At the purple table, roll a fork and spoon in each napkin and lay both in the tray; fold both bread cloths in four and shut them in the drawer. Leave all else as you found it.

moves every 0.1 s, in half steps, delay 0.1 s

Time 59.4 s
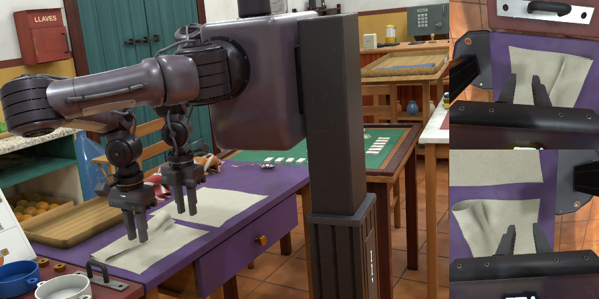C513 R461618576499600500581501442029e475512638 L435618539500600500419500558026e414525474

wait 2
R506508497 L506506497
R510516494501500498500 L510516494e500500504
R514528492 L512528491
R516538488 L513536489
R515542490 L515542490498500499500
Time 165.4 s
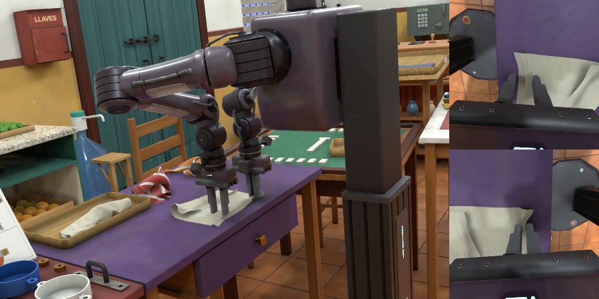C513 R507631631501600500581499441007e539532690 L481628595500600500419500558028e435530547

L499514502
L497518501
L498514499500502500500
L500510500
hold
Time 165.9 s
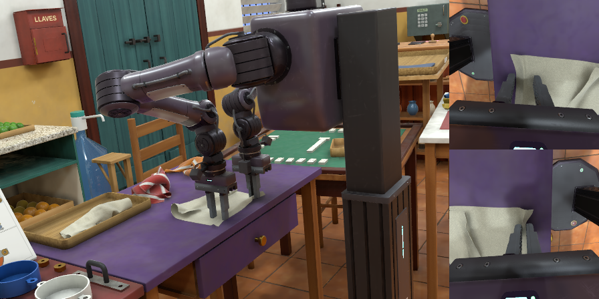C513 R507631631501600500581499441007e539532690 L481632596500600500419500559031e435532546

hold
hold
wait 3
L502502501
L502504501
L501504498
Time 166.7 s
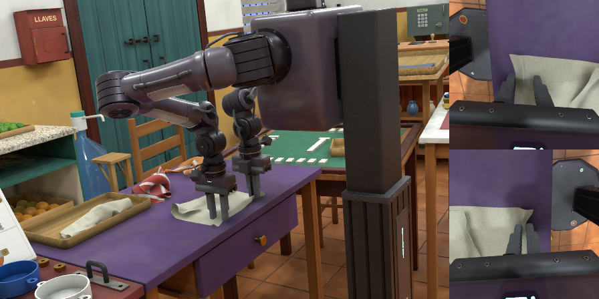C513 R507631631501600500581499441007e539532690 L481632596500600500419500559031e436532547

L501504498
L501506498
L501504498499500502494
hold
L501504498500500500494
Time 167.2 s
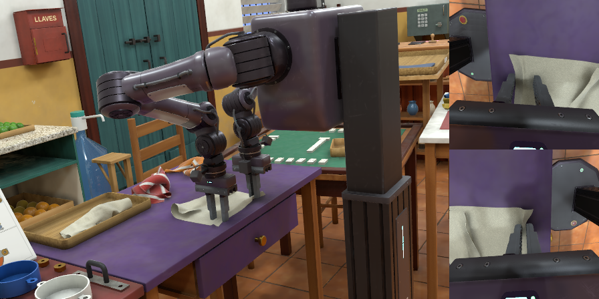C513 R507631631500600500581500441007e539532690 L481633596500600500419500559029e436533547

hold
hold
L501502498
L501502498502500501495
L501504498
hold
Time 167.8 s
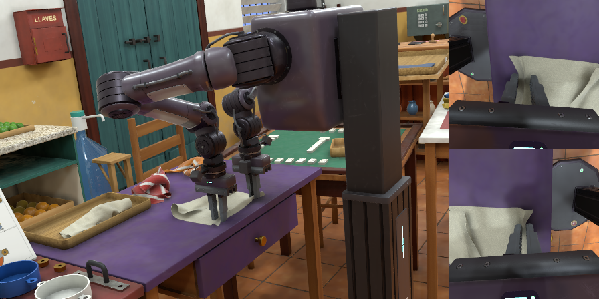C513 R507631631501600500581499441007e539532690 L481633596500600500419500559020e436533547

hold
L501502498500500500494
hold
L501504498
hold
L501504498499500502493
